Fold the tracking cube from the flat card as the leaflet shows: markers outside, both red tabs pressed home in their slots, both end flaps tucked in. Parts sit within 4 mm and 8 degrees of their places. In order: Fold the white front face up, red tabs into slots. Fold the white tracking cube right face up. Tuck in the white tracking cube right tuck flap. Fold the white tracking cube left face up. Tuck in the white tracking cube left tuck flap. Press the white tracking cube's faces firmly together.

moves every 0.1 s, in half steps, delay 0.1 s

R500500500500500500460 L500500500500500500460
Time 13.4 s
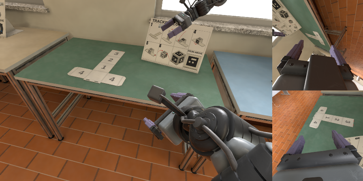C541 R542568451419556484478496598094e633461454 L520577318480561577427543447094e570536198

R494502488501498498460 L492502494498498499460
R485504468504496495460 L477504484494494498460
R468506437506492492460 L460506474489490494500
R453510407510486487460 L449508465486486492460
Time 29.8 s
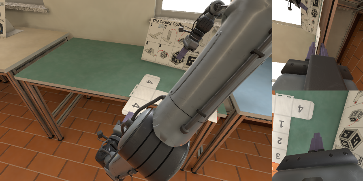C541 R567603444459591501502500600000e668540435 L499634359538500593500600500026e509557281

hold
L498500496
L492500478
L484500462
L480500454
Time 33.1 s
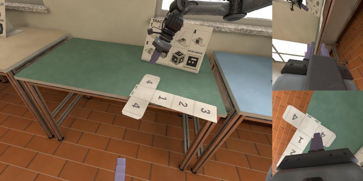C541 R523598418462591486465500594000e621534446 L492629303501501600500600499026e533553243

hold
hold
hold
hold
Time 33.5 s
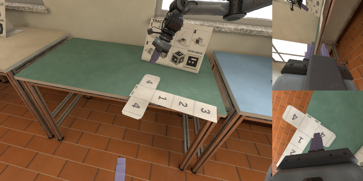C541 R524598418462591486465500594000e622534446 L492629303501500600500600500026e533553244

hold
R504504505 L515486509500500500504
R507510508 L534468519
R509512507 L561452530
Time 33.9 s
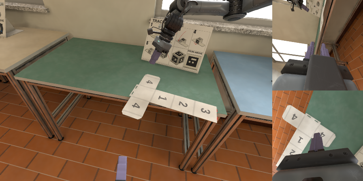C541 R524598419462591486465500594000e622535447 L495626306501501600500600499026e532548239

R509512507 L582438544500504500500
R512516514 L597436551500512500500
R514522518 L607444555502518501500
R517524521 L613458557503522500500
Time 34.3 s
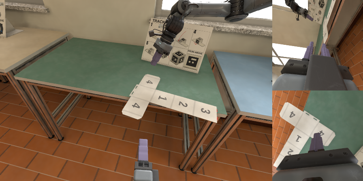C541 R527602422462591486465500594000e626536447 L516613316509501600500600499030e524533231

R518522519 L617470561501526498500
R513518515 L617486561500526500500
R509512512 L617502561500526500500
R509512507 L618520559500526500500
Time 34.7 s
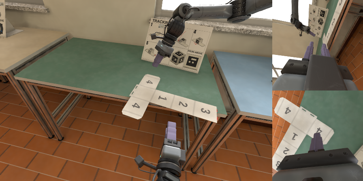C541 R530606426462591486465500594000e629537448 L545610331529500596501600500030e518532234

R508510509 L617534558502526501500
R504506505 L611548556502526501500
L605560554500522500500
R500500500 L596568552499514502500
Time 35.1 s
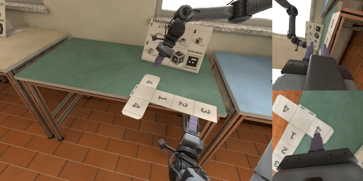C541 R530608426462591486465500594000e630537448 L569621343544499590500600501030e522547244

L587570548
L564558538
L542542525
L517522511
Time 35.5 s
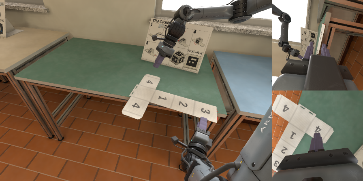C541 R531608427462591486465500594000e630537448 L582632351545500589500600500030e532559254

L504506501500502500500
hold
hold
hold
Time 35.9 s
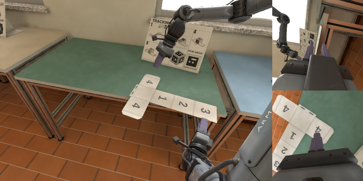C541 R531608426462591486465500594000e630537448 L582633351546500589500600500030e532560255

R494518498 L504502511
R485540496 L510502520
R479562494 L517504534
R476574492 L520506539
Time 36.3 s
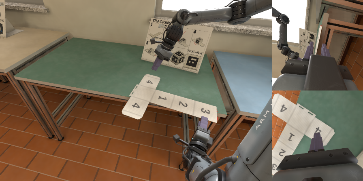C541 R528616426462591486465500594000e627540445 L584633355546499589500600501030e533562258

R477576490 L519506535
R479568491 L513504523
R485548496 L506502512
R494530498
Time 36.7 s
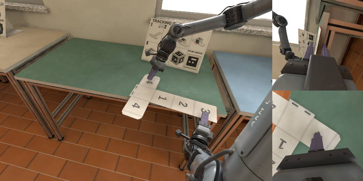C541 R523631424462591486465500594000e621544439 L587634361546500589500600501030e535564261

R501520498
R507516498
hold
L501500498500500500470
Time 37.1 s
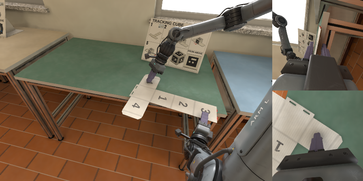C541 R523632424461591486465500594000e621544439 L587634361546500589500600501030e535564261

hold
hold
hold
hold
hold
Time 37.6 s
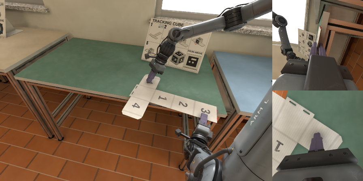C541 R523632424461591486465499594000e621544439 L587634361546499589500600501002e535564261

hold
hold
L500490497496500495500
R507510498 L500476497494500488500
L498458499492500481500
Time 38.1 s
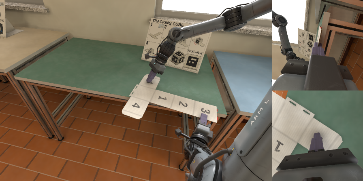C541 R523632424461591486465499594000e621545439 L587632361546500589503600499002e534563260

L497444500490500474500
L492436501487500467500
L489436501487500465500
L486438505487500465500
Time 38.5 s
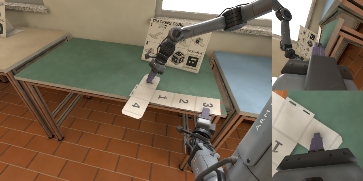C541 R523632424461591486465499594000e621545439 L585618361546498589527596489002e530558253

L485442506485500463500
L482446506484500462500
L479448507485500461500
L475450509485498458500
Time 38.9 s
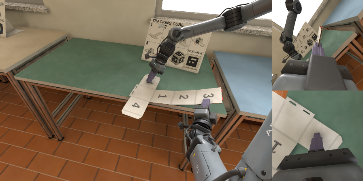C541 R523632424461591486465499594000e621545439 L582607363545496589550584479002e528553248

L474454510483498456500
L471456511482500455500
L469458511482500455500
L467462513483500456500
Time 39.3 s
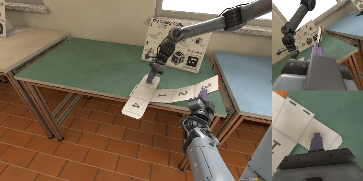C541 R523632424461591486465499594000e621545439 L574595366543493590577556468002e526550245

L465466513483498456500
L463468515482498455500
L461472515482500455500
L461474515482500455500
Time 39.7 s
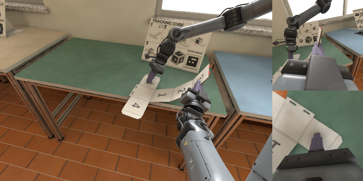C541 R523632424461591486465499594000e621545439 L567589369540492591589527463002e525547243

L461478515481500452500
L459482516481498452500e492496501
L459484516482498455500e493496502
L458486518482500455500
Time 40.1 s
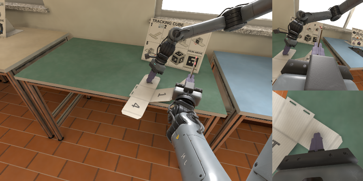C541 R523632424461591486465499594000e621544439 L558584373537491592592489462002e523546243

L456490517481500452500
L456494517481498452500
L458496518482498455500
L455496518482498455500
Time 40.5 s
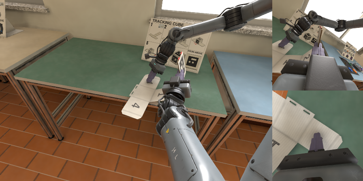C541 R523632424461591486465499594000e621544439 L547582377534493594580449467002e523547244

L455498518482500455500
L456504517482498455500
L456506517483498454500
L456506517483498454500
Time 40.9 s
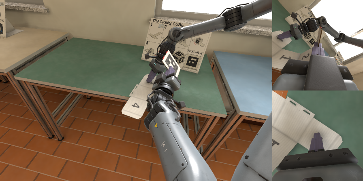C541 R523632424461591486465499594000e621544439 L538582381532494595560424475002e522549247

L456508517483498454500
L456514517481496452500
L458514518481496452500
L459516516481496452500
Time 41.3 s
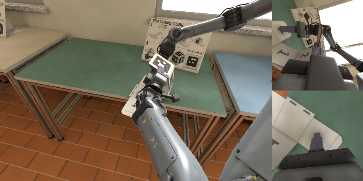C541 R523632424461591486465499594000e621544439 L527585385531498595525404489002e522552251

L461520515483498454500
L462522513482498455500
L463524515480496454500
L466526514481496452500
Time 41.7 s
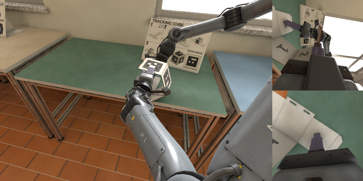C541 R523632424461591486465500594000e621544439 L519589389530500595495400502002e522555256

L467528513481496452500
L470528512480498454500
L471530511480498454500e492510527
L475532509480496454500
